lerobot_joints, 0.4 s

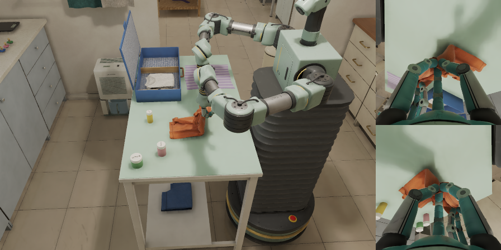R joints 94 28 -95 108 127 -92 -11, 437 -53 972, -10 17 -98, -45 87 20, 4, tips 0 -6 148, 9 6 148, -10 7 149. L joints 92 30 -92 108 128 -96 -12, 440 67 971, -10 -17 -98, 46 87 -20, 4, tips 0 8 148, 7 -6 148, -10 -7 148. Torso joints 378. Base. Camera 577 1143 1855, -3 -75 -66, -100 5 -1
{"right_j1.pos": 94.2, "right_j2.pos": 27.8, "right_j3.pos": -95.1, "right_j4.pos": 107.9, "right_j5.pos": 127.4, "right_j6.pos": -92.2, "right_j7.pos": -11.2, "right_grip.pos": 3, "right_thumb_x.pos": 0.0, "right_thumb_y.pos": -6.5, "right_thumb_z.pos": 148.1, "right_index_x.pos": 9.5, "right_index_y.pos": 5.8, "right_index_z.pos": 148.0, "right_middle_x.pos": -9.6, "right_middle_y.pos": 7.1, "right_middle_z.pos": 148.5, "left_j1.pos": 91.8, "left_j2.pos": 30.1, "left_j3.pos": -91.9, "left_j4.pos": 108.0, "left_j5.pos": 127.9, "left_j6.pos": -95.8, "left_j7.pos": -11.7, "left_grip.pos": 3, "left_thumb_x.pos": 0.0, "left_thumb_y.pos": 8.4, "left_thumb_z.pos": 147.7, "left_index_x.pos": 7.1, "left_index_y.pos": -5.7, "left_index_z.pos": 147.7, "left_middle_x.pos": -9.5, "left_middle_y.pos": -7.3, "left_middle_z.pos": 147.9, "t1.pos": 377.9, "forward.pos": 0.0, "left.pos": 0.0, "turn_left.pos": 0.0}

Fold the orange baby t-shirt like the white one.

{"right_j1.pos": 92.1, "right_j2.pos": 24.1, "right_j3.pos": -94.4, "right_j4.pos": 92.7, "right_j5.pos": 134.0, "right_j6.pos": -96.5, "right_j7.pos": -20.8, "right_grip.pos": 0, "right_thumb_x.pos": 0.0, "right_thumb_y.pos": 4.5, "right_thumb_z.pos": 142.3, "right_index_x.pos": -4.4, "right_index_y.pos": -2.4, "right_index_z.pos": 140.2, "right_middle_x.pos": 4.2, "right_middle_y.pos": -2.6, "right_middle_z.pos": 140.5, "left_j1.pos": 90.4, "left_j2.pos": 26.4, "left_j3.pos": -91.9, "left_j4.pos": 93.1, "left_j5.pos": 134.1, "left_j6.pos": -100.3, "left_j7.pos": -20.8, "left_grip.pos": 0, "left_thumb_x.pos": 0.0, "left_thumb_y.pos": -2.0, "left_thumb_z.pos": 142.8, "left_index_x.pos": -3.8, "left_index_y.pos": 2.0, "left_index_z.pos": 140.5, "left_middle_x.pos": 3.5, "left_middle_y.pos": 1.4, "left_middle_z.pos": 140.9, "t1.pos": 377.9, "forward.pos": 0.0, "left.pos": -0.2, "turn_left.pos": 0.0}
